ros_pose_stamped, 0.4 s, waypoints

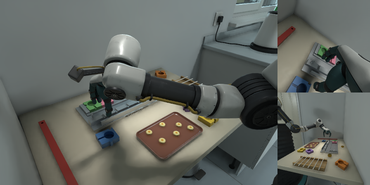R 537 -364 92, 1 0 -100, 55 -83 1, 66, tips 15 6 124, 24 88 125, 6 87 125, -10 40 65, -21 40 58. Base. Camera 447 88 425, -4 -85 -53, -100 4 2
pose: {position: {x: 0.5365, y: -0.3645, z: 0.0917}, orientation: {x: 0.958, y: 0.287, z: 0.005, w: 0.002}}
gripper: {position: 0.0663}
thumb: {thumb_x: 0.0148, thumb_y: 0.0061, thumb_z: 0.1243}
index: {index_x: 0.0237, index_y: 0.0875, index_z: 0.1252}
middle: {middle_x: 0.0061, middle_y: 0.0873, middle_z: 0.1254}
ring: {ring_x: -0.0097, ring_y: 0.0397, ring_z: 0.0650}
little: {little_x: -0.0214, little_y: 0.0401, little_z: 0.0585}
base: {forward: 0.0000, left: 0.0000, turn_left: 0.000}

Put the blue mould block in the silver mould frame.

pose: {position: {x: 0.5299, y: -0.3042, z: 0.0500}, orientation: {x: 0.961, y: 0.277, z: 0.001, w: 0.000}}
thumb: {thumb_x: 0.0148, thumb_y: 0.0058, thumb_z: 0.1244}
index: {index_x: 0.0236, index_y: 0.0880, index_z: 0.1252}
middle: {middle_x: 0.0060, middle_y: 0.0878, middle_z: 0.1254}
ring: {ring_x: -0.0098, ring_y: 0.0398, ring_z: 0.0664}
little: {little_x: -0.0215, little_y: 0.0391, little_z: 0.0594}
base: {forward: 0.0000, left: 0.0001, turn_left: 0.000}
